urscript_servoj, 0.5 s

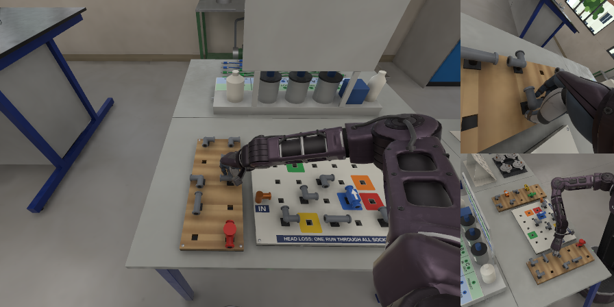R joints 83 47 -112 104 46 -36 52, 514 -122 31, 0 0 -100, 87 50 0, 19, tips 13 17 105, 13 61 105, 5 37 62, -8 34 55, -18 33 50. Torso joints 652. Base. Head -15 47. Camera 128 -23 574, 66 -17 -74, -25 -97 0
servoj([1.4457, 0.8221, -1.9550, 1.8177, 0.8029, -0.6360, 0.9076])
rq_move(193)
set_thumb([0.013, 0.017, 0.105])
set_index([0.013, 0.061, 0.105])
set_middle([0.005, 0.037, 0.062])
set_ring([-0.008, 0.034, 0.055])
set_little([-0.018, 0.033, 0.050])
set_torso([0.652])
set_base([0.000, 0.000, 0.0000])
set_head([-0.2573, 0.8258])

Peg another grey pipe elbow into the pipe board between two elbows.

rq_move(255)
set_thumb([0.013, 0.023, 0.104])
set_index([0.013, 0.052, 0.105])
